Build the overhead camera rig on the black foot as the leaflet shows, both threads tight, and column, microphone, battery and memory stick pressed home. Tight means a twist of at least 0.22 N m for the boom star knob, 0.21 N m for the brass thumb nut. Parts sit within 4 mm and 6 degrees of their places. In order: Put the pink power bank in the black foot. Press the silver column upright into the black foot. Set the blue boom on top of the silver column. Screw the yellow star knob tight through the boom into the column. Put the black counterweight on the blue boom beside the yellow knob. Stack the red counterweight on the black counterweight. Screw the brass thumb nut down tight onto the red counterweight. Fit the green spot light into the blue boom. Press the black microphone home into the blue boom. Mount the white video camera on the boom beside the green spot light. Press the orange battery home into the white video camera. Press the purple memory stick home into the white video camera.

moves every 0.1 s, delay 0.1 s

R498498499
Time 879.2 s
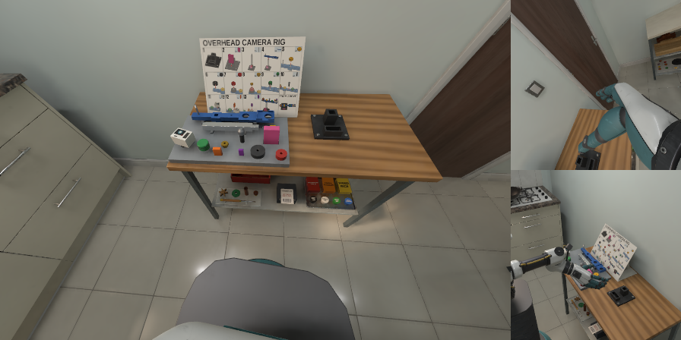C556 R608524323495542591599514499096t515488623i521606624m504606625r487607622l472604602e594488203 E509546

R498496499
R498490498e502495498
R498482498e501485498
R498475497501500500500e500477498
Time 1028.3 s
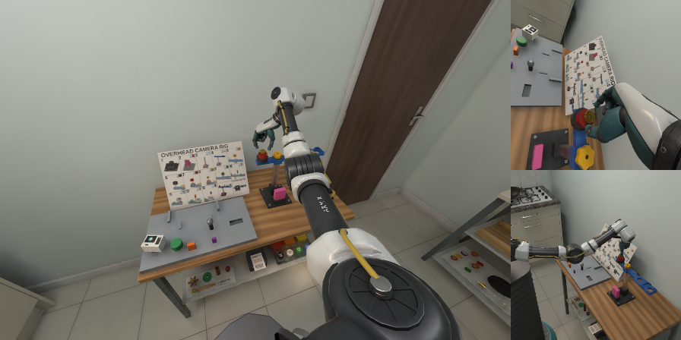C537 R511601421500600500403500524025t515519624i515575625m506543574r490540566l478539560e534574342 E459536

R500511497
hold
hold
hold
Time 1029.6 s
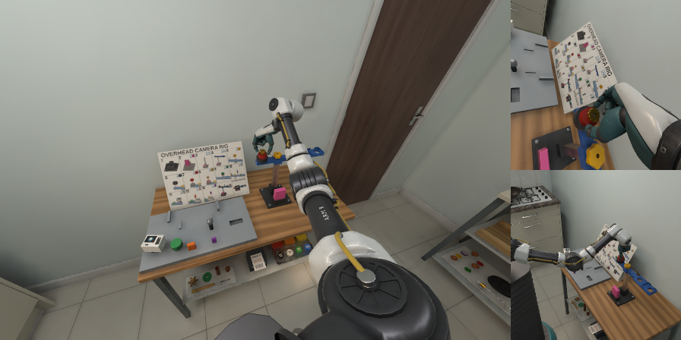C537 R511606422500600500410500543025t515519624i515575625m506543574r490540566l478539560e539584340 E459536

hold
Rt500505500i500495500
hold
Ri500495500
Rt500504500i500495500
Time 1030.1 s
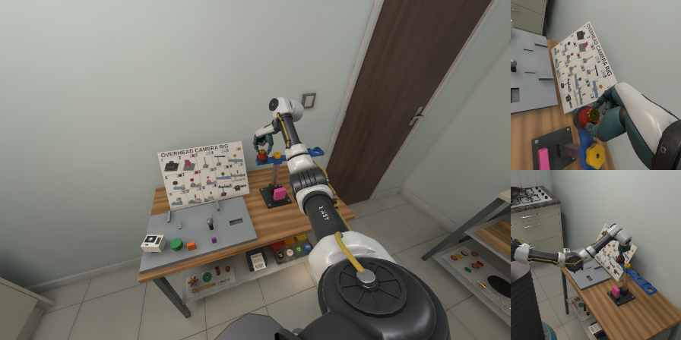C537 R511606422500600500410500543019t515523624i515571625m506543574r490540566l478539560e540584339 E459536

Rt500504500i500495500
Rt500504500i500495500
Rt500501500i500499500
Rt503523493i504477492m500500498r500500499l500500499
Rt506544478i509458476m500500497r500500497l501500497
Rt509555463i512448461m500500497
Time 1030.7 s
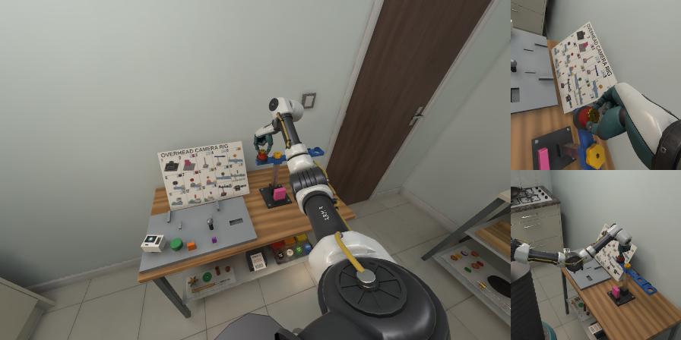C537 R511606422500600500409500543013t515527624i516566625m507543574r490540565l478539559e540584339 E459536

Rt510554464m500500497r500500497l501501497
R499498497501504500500i513446459m500500497r500500497
R498497498501509500500t510549467m500500497l500500498
R497497498500512500500t510547468i514441458m500500497r499500497l500500498
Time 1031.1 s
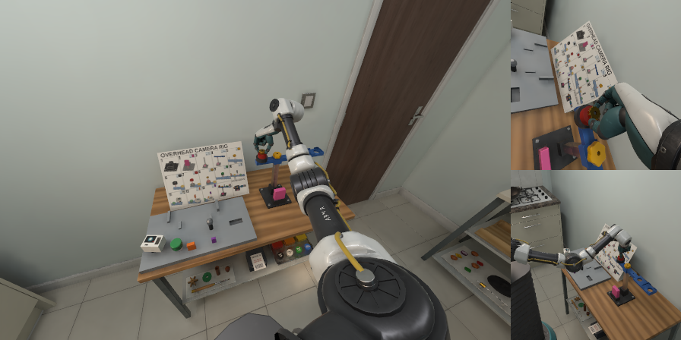C537 R511606421500600500410500544008t513534622i515570624m507544570r491540561l479540556e540586339 E459536

R496496498500512499500
R496496498500512499500t512546469m500500497r500501497l500501498
R496496499500511500500
R497496499500507500500t515547469i513441459m500500497r500501498l500501498
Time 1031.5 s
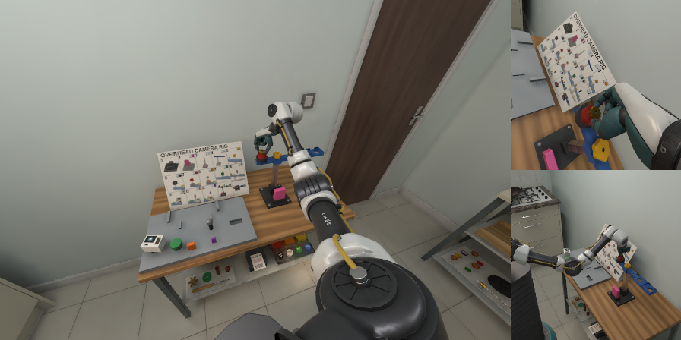C537 R511606421500600500418500557008t510534622i515571624m507544567r490540559l479540554e543590337 E459536

Ri513443461m500501498r500501499
hold
Rt516546468m500501499r499501499l500501499
R496497498501501500500
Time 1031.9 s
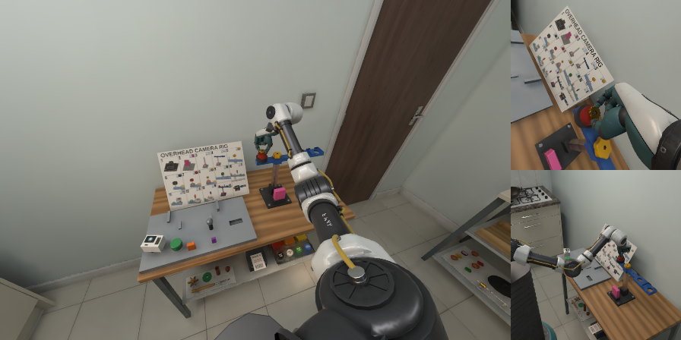C537 R511606421500600500423500563007t509535622i515569623m507545563r490542557l478541551e544591336 E459536

R496497498501506500500
R496496498500510500500t517546468i513444462r500501500
R495496498500513500500
R495496498501514500500
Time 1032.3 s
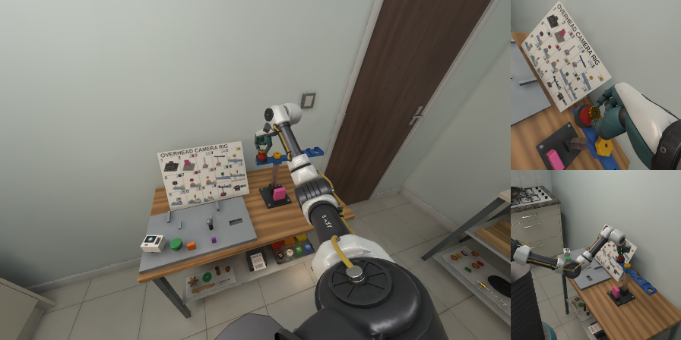C537 R511606421500600500429500570007t507535621i516569623m507545563r490543556l478542551e544592336 E459536

R495496498501514500500t520546468
R496496498500513500500
R496496498500513500500
R496496498501513500500t522547467i513445463
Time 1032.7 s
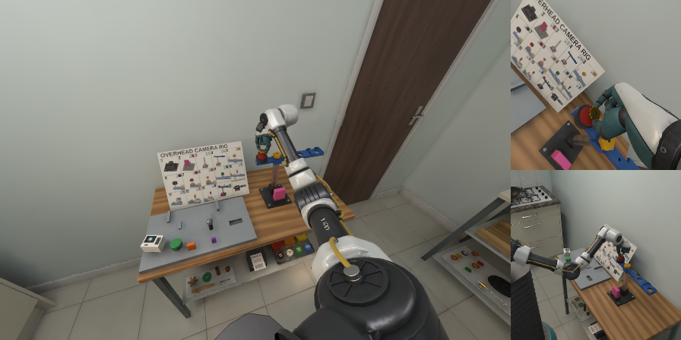C537 R511606421501600500444501583005t506536621i516568623m507545563r490543556l478542551e544595334 E459536

R492496496500508501500t516542470i513447465
R488497492t509523482i511454467
Rt510523482i511455468
Ri511455468
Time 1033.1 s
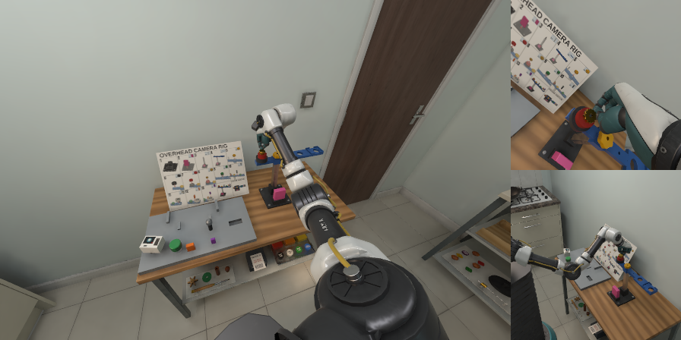C538 R510606421500600500453500588000t510559612i517557621m507546562r490543556l478542551e542596332 E459536

Rt510520484
R506499502t511520484
R506499509t505480513i497514505m500497512r500497510l501497509
R506496508t505479512i497515505
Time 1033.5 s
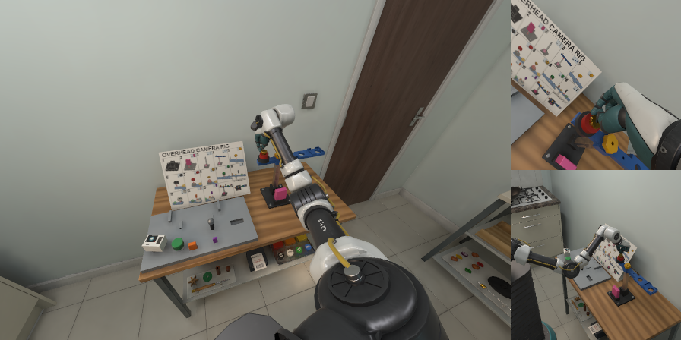C537 R510605422499600500452500588000t510558613i518550620m506546563r490543556l478542551e543597334 E459536

R507496503t506483510
Rt504487507
hold
R500499495t500493503i501493499
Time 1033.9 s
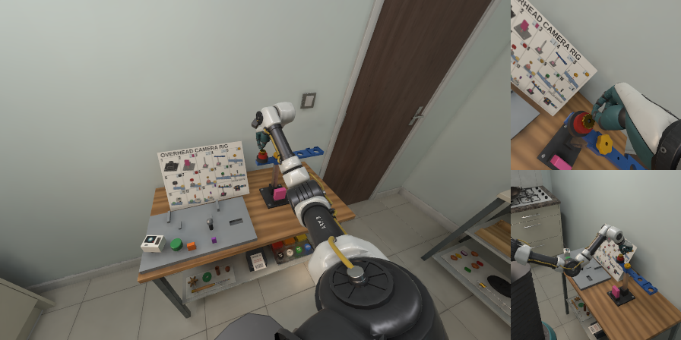C538 R510604424500600500452500588000t516553620i515567625m507544574r490540566l479539560e539594335 E459536

R499497497500500500500t503515491i505470488m500500498r500501498l500500498
Rt507532475i510454471m500500497r500500497
Rt509538465i512451462m500500497r500500497l501500497
R500498498t509536466i512453463m500500497r500500497
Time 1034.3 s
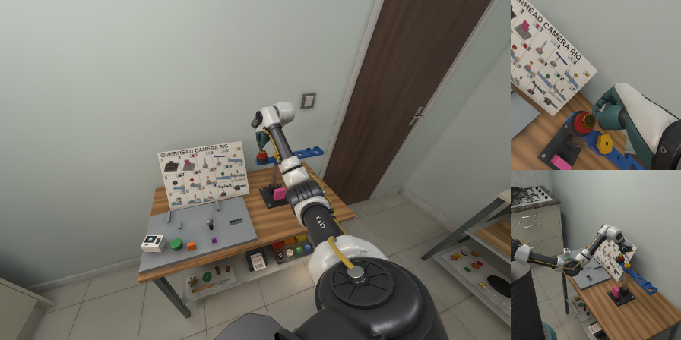C537 R510604424500600500452500588000t516556618i516561624m507544572r490540564l478539558e539594336 E459536

Rt509533468i512453464m500500497r500500497l501501498
Rt507528474i511456470m500500497r500500497l501500498
Rt499480507i499507504m500499503r500500502l500500502
Rt499481507i500505504m500499505r500500505l500499504
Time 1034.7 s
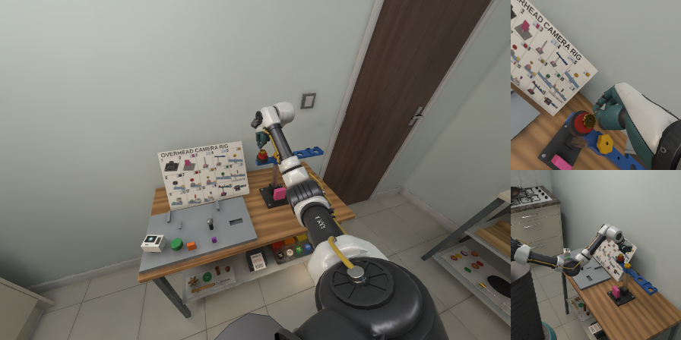C537 R510604424500600500452500588000t516558616i516563623m507545569r490540560l479540555e539594336 E459536

Rt499484505i500503503r500500505
Ri500495501l500500502
Rt499487505i501492501
Rt499487505i501490499
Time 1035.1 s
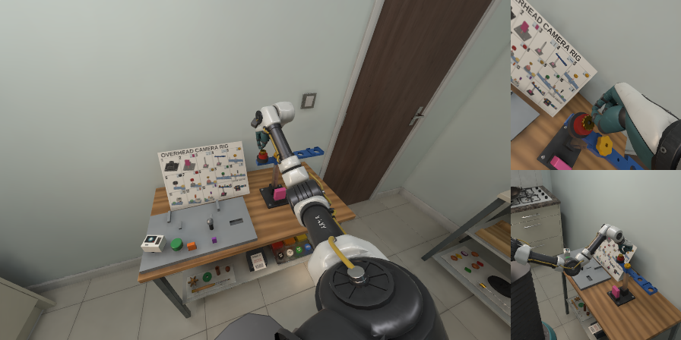C537 R510604425500600500452499588000t516550618i515563628m507544574r490540566l479539559e539594335 E459536

Rt500489504i502487497
R502499496500495500500t503512493i507465483m500500498r500501498l500500498
R502497495500488500500t506531477i512452463m500500497r500500497
R502496494500484499500t507533474i513453460m500500497r500500497l501500497
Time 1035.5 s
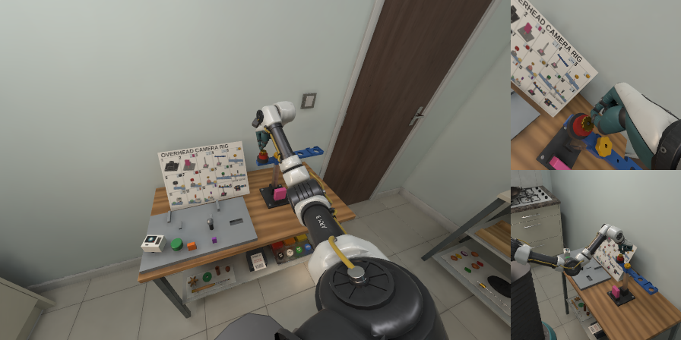C537 R510604424499600501448499585000t516548619i516554626m507544573r490540565l479539558e540594336 E459536

R502495494500483499500t506526480i511460470m500500497r500500497l501501497
R501494496500482500500t500486505i501501501m500500503r500500503l500500502
R500494496500482500500i500505502
R500494496500483500500t500487504i500508502
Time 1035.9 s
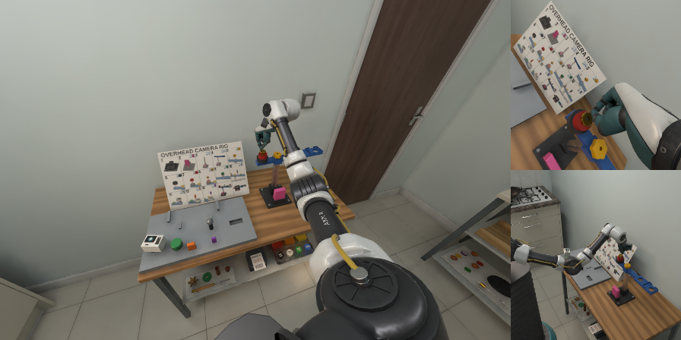C537 R510602423500600501428500569000t515545619i517555626m507544573r490540564l479539558e541590337 E459536

R500494495500483500500t500493502i500505502l500500501
R501493496500483500500t500496501i500501501
R501493495500483500500t500497502i500498500
R500495496500488500500t500496500i500493498
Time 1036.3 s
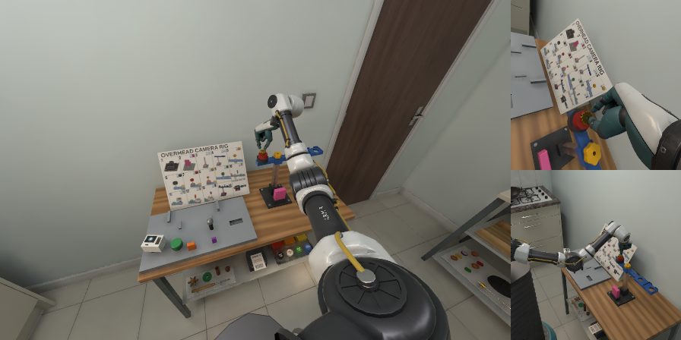C537 R511600422500600501413500549003t515534622i517561628m507544574r490540566l479539559e540584339 E459536

R500497497500494500500t503521491i506467485m500500498r500500498l500500499
Rt507542475i511451465m500500497r500500497l501500497
Rt509546466i513455456m500500497r500500497
Rt508538474i511462466m500500497r500500497l501501497
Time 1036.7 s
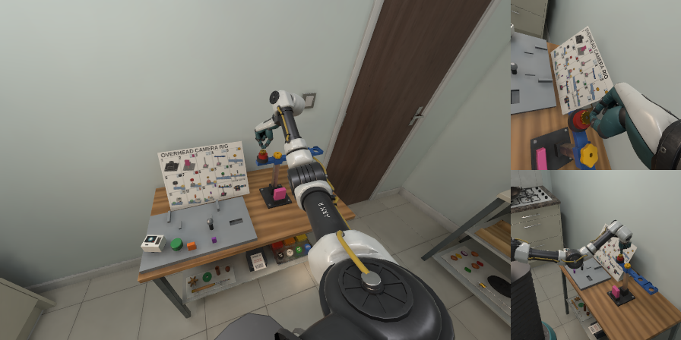C537 R511600422500600500409500542000t513540620i518546623m507544572r490540564l479539557e538581341 E459536

Rt508528482i509467474m500500497r500500497
Rt506503498i501502503m500500497r500500497l500500498
Rt504494504i497517515m500500497r500500497l500500498
Rt503488507i497520516l500500498
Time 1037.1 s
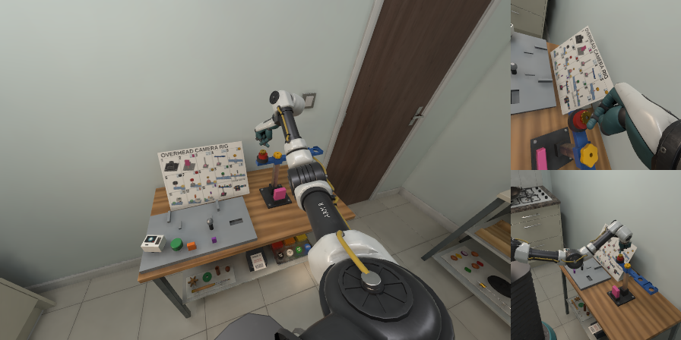C537 R511600422500600500409500542000t512558610i523522608m507546569r490540560l479540555e538581341 E459536

Rt501480509i498521513m500500497r500501497l500501498
Rt501475510i498524513m500500497l500501498
Rt502479507i500520510m500500497r500501498l500501498
Rt500486504i500516507
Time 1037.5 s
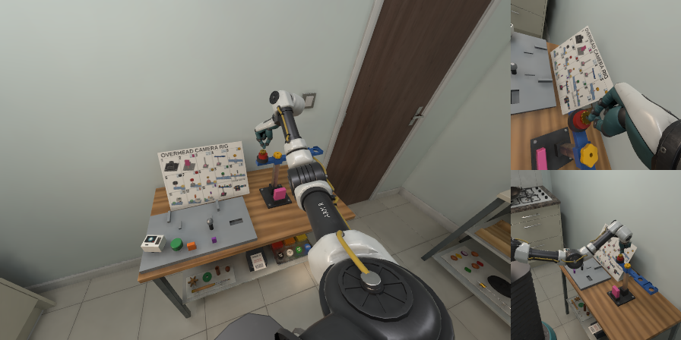C537 R511600422500600500409500542000t510542618i520541622m507546565r490541557l479541552e538581341 E459536

Rt502487502i499514504m500499502r500500502l500500501
Rt502487501i498520502m500500506r500499504l501498505
Rt502487501i498522500m500498508r500499507l500499505
Rt502492502i498516499m500499508l500499503
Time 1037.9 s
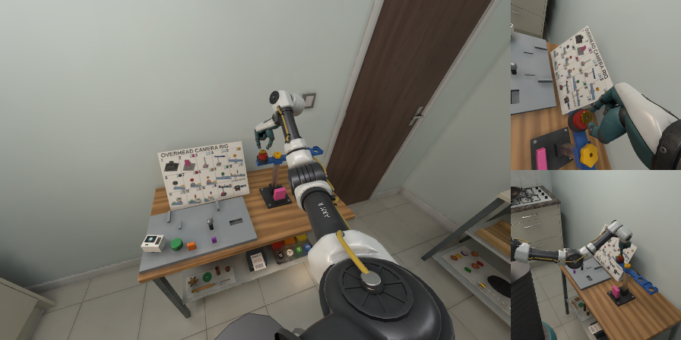C537 R511600422500600500409500542017t513523622i518565628m507545568r491540560l479540554e538581341 E459536

Rl500500502
Rt501500501i499502499r500500502l500500502
Ri499499499
Rr500500502l500500502
hold
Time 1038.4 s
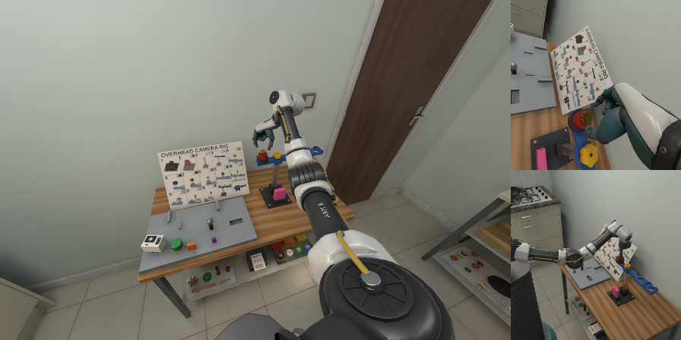C537 R511600422500600500409500542027t514518624i516575626m507544574r491540566l478539559e538581341 E459536

hold
hold
Rt501501501i499499500
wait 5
R500500498
R500505498
R500510498
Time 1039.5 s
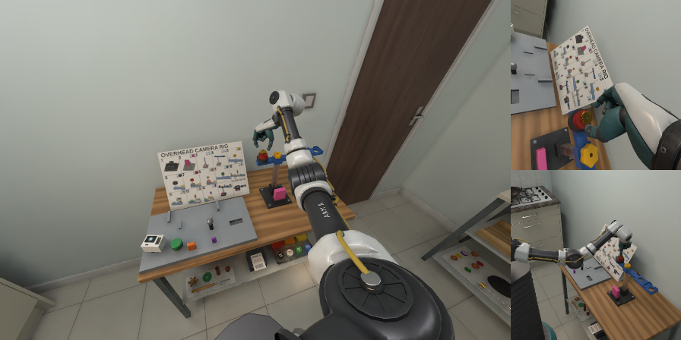C537 R511600422500600500409500542025t515519625i515575626m507544574r491540566l478539559e538581341 E459536

R500512498
R500510498
R500505498
hold
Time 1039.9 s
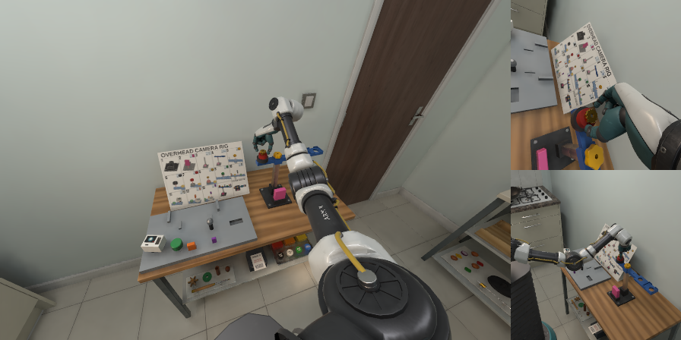C537 R511606422500600500409500542025t515519625i515575626m507544574r491540566l478539559e539584340 E459536

R500498497
hold
hold
R501498496500498500500
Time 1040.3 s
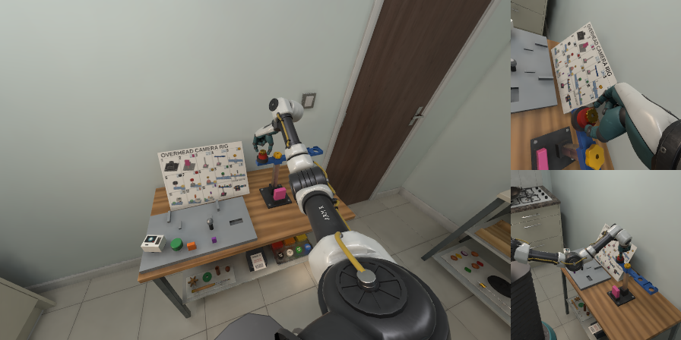C537 R511606422500600500409500542025t515519625i515575626m507544574r491540566l478539559e539584340 E459536

R502497494500496500500
R502497494
hold
hold
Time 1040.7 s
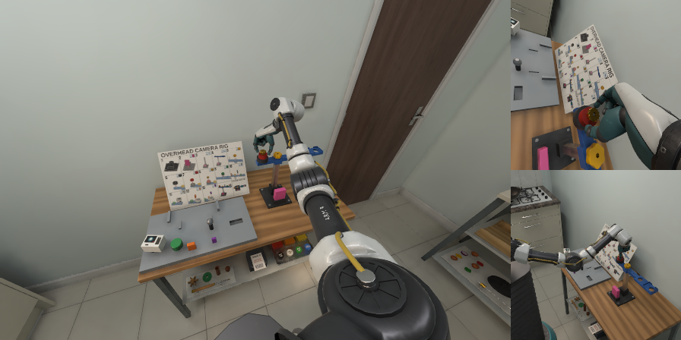C537 R511606421500600500408500538025t515519625i515575626m507544574r491540566l478539559e540584339 E459536

hold
Rt500506500i500493500
hold
Rt500505500i500492500
Rt500505500i500492500
Rt500505499i500497499
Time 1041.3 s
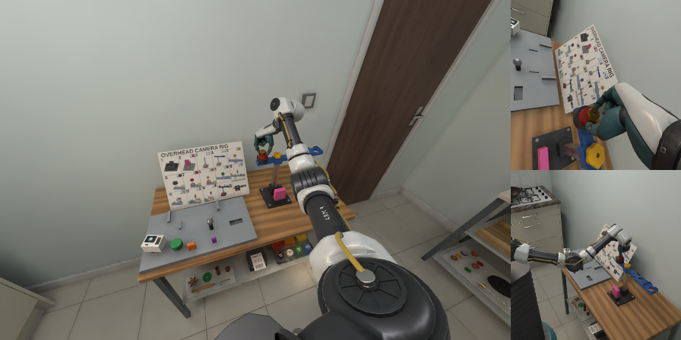C537 R511606421500600500408500539017t515524625i515568626m507544574r491540566l478539559e540584339 E459536

Rt500503500
Rt502523492i505473490m500500498r499500499l501500499
Rt506544479i510454475m500500497r500500497l501500498
Rt509555463i513444457m500500497r500500497l501500497
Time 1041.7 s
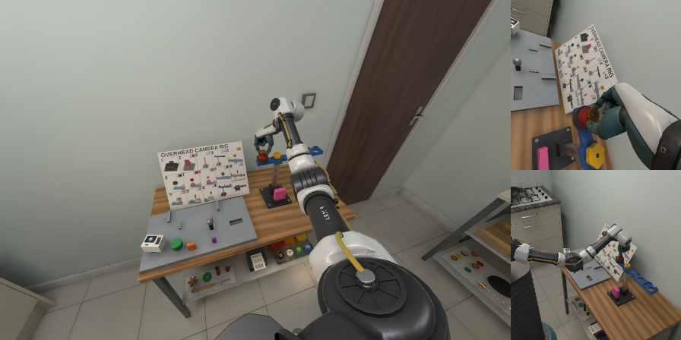C537 R511606421500600500408500539012t515528624i517566626m507544573r490540565l479539559e540584339 E459536

Rm500500497r500500497
R499497497500502500500t510553463i514443456m500500497r500500497l500500498
R497497497500506500500t510549466i515440455m500500497r500500497l500500498
R496497498500510500500t510547468m500500497r500500497l500501498
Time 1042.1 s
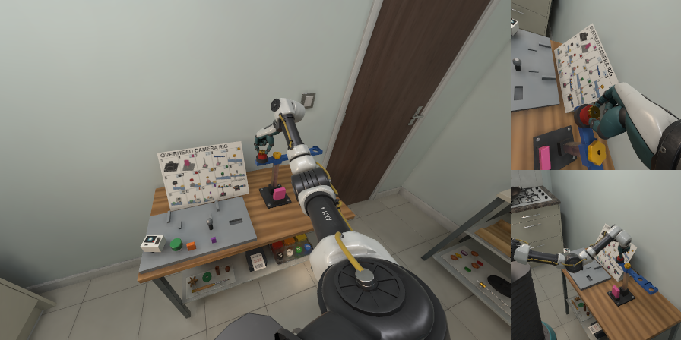C537 R512606420499600500409500541008t513534622i515571625m507544569r490540562l479540555e541585339 E459536

R497496498500511499500
R497496498501512499500i515438455m500500497r500501497l500501498
R497496498501512499500
R497496498500510500500m500500497l500501498
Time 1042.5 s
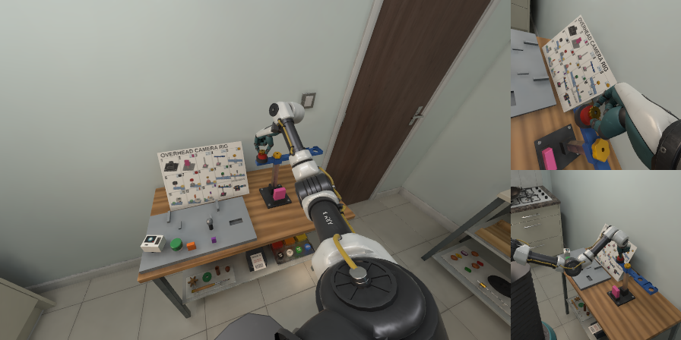C537 R512606420500600500416499554008t510535622i516571625m507544566r490540558l479541553e544589337 E459536

Rr499501499
hold
hold
R497496499500505499500t517546469i514438455m500501499r500501499
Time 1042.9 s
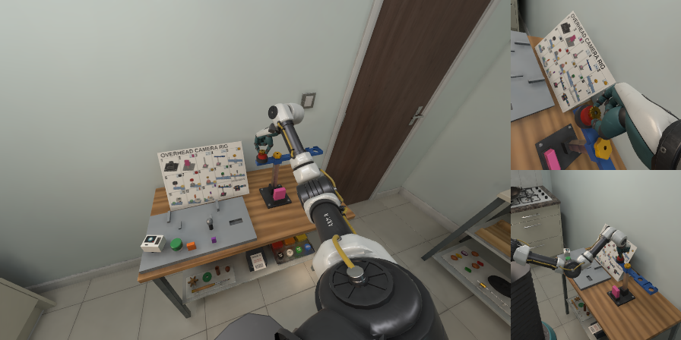C537 R512606420499600500419499559007t508535622i516571625m507544564r490541557l478542551e546591336 E459536

R497496499500509499500
R496496498500511499500
R496496498500510499500t518546468i514438455r500501499
R497496498500507499500
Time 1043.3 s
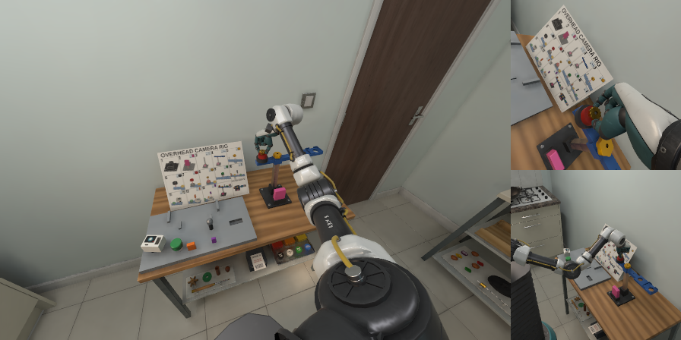C537 R511606420499600500426499567008t506535621i517571625m507545563r490542556l478542551e546592335 E459536

Rt521546468i514438455
hold
R497496499
R499498498500500500500
Rt522547467i515438455
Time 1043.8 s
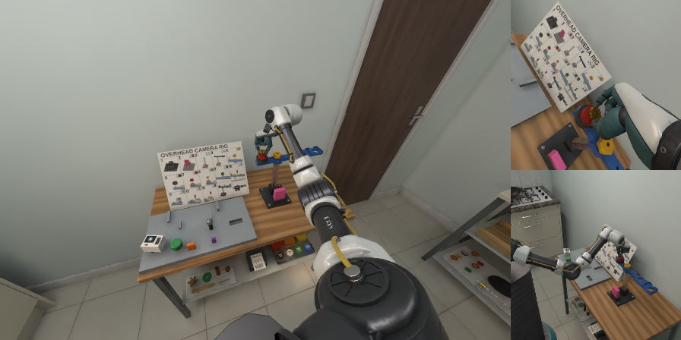C537 R511606420499600500428499570008t506535621i517571625m507545563r490543556l478542551e547593335 E459536

hold
hold
Rt520542475i512440461
Rt510519493i504467489
Rt500499500i500501500
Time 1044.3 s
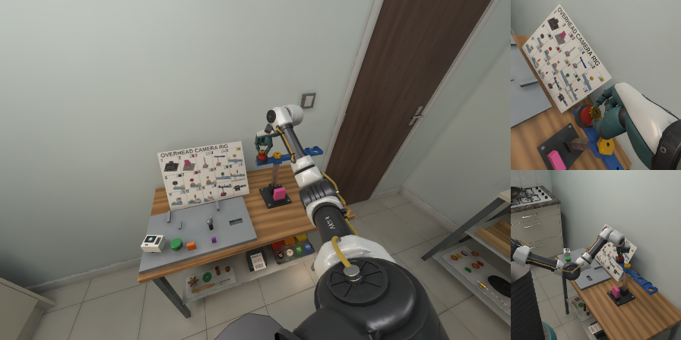C537 R512606420498600500428498569008t507536621i517572625m507545563r490543556l478542551e548593335 E459536

Rt497497500i493505500
Rt499496499i486512500
Rt505488501i495509500m500499504r500500503l500499501
Rt509487502i498503500m500499506r500499503l500498505
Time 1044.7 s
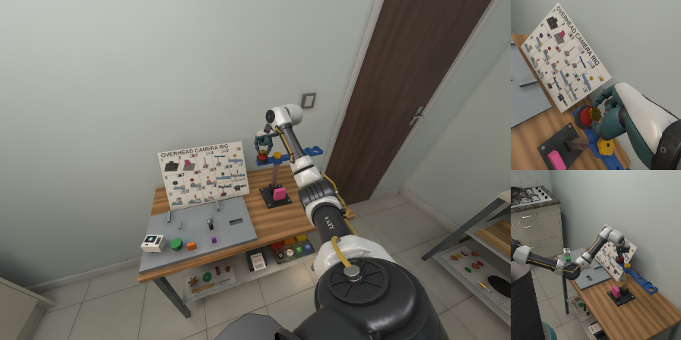C537 R511606420499600500428499570014t505531622i518574626m507545563r490543556l478542551e547593335 E459536

Rt508491502i499497500m500500506r500498507l500499504
Rt504498501i499495500m499500506r500499504
Rm499499505r500500504l501500502
Rm500499504r500500502
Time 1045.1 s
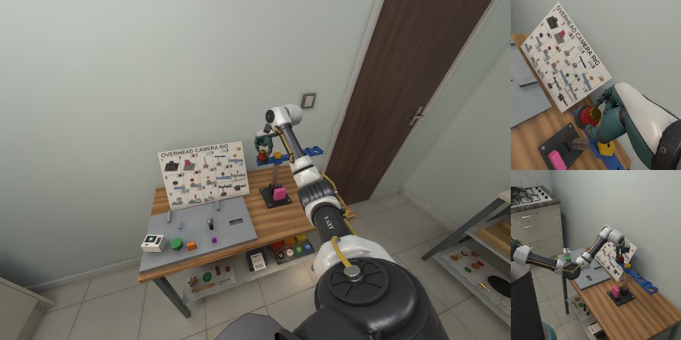C537 R511606420499600500428499570025t514519624i516575626m506544570r490541562l478540555e547593335 E459536

Rm500500502r500500502l500500502
Rr500500502l500500502
Rt501496501i500504500
R500492499500501499500t501491500i500509500r500499501
R499484499t500492500r500499501l500499501
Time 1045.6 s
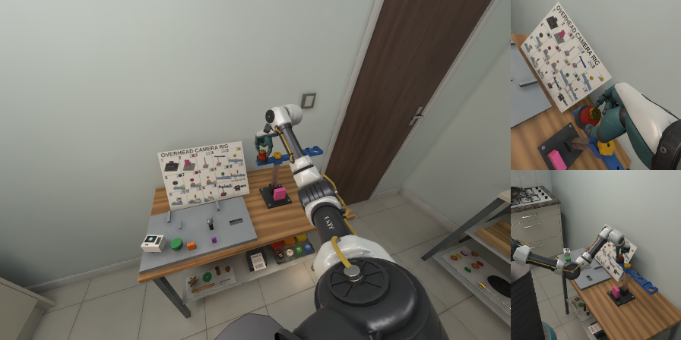C537 R512606420499600500428499570025t515519624i515574626m506544574r490541565l478540558e547593335 E459536

R495480495501501500500
R491482491502501501500
R484489483504500502500l501500500
R475498475506500502500
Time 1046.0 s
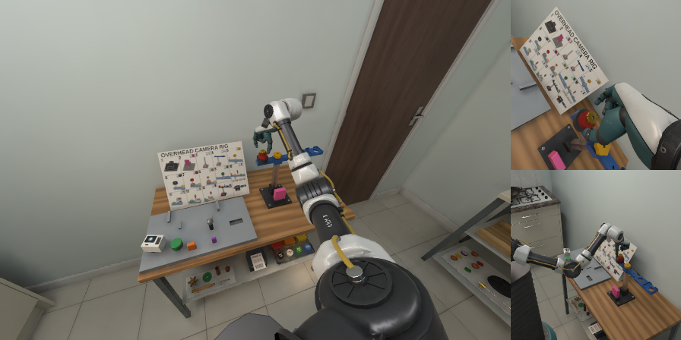C537 R510600418499600501430499571036t515511624i515582626m506544574r490540566l478539559e546592336 E459536

R468507467506500503500
R464512464506500504500
R462515463506500504500
R462516464505499504500
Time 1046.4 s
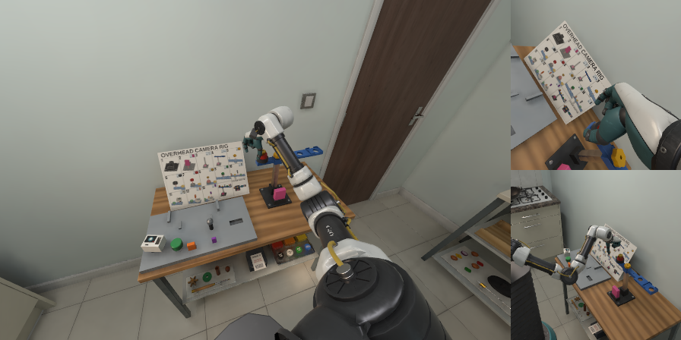C537 R497602407495599510430489571037t515511624i515582626m506544574r490540566l479539559e550602330 E459536

R462517464501499505500
R464518466497498506500
R464520466494497507500
R465520466493497507500
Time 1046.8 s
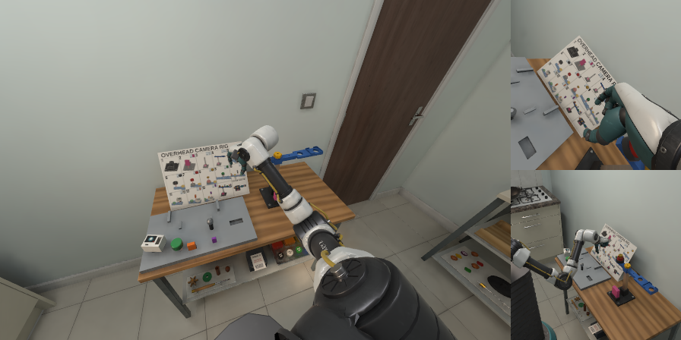C537 R481610392488598512430483569037t515511624i515582626m506544574r490540566l479539559e545615321 E459536

R464521466493497507500
R464521466493497506500
R465521467493497506500
R465522467493497507500
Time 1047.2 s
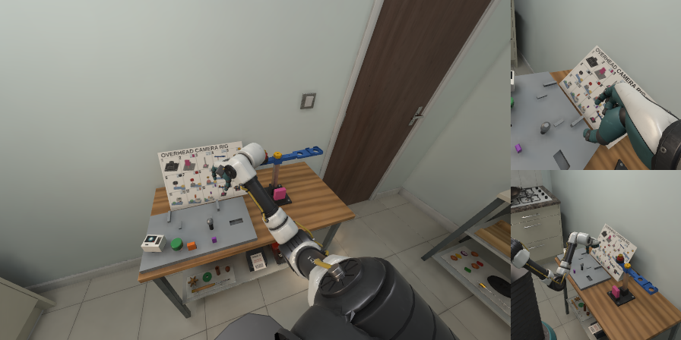C537 R466620378478598502429483568037t515511624i515582626m506544574r490540566l479539559e533625312 E459536

R466523467493498507500
R466523468493498506500
R466525467492497505500
R466525468490497504500
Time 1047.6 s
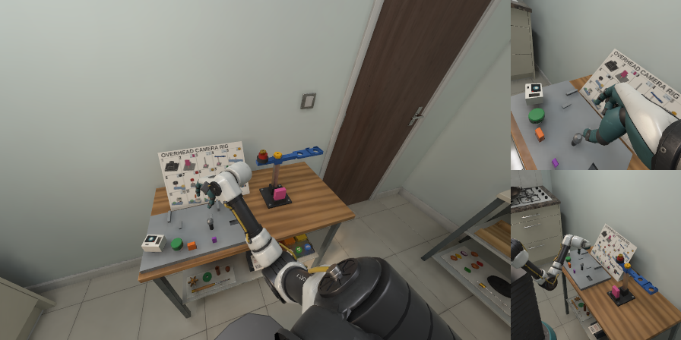C537 R451630364469595491428483567037t515511624i515582626m506544574r490540566l479539559e521632298 E459536

R466527469488498504500
R467528470487498504500
R471527474487498503500
R475525477488498502500
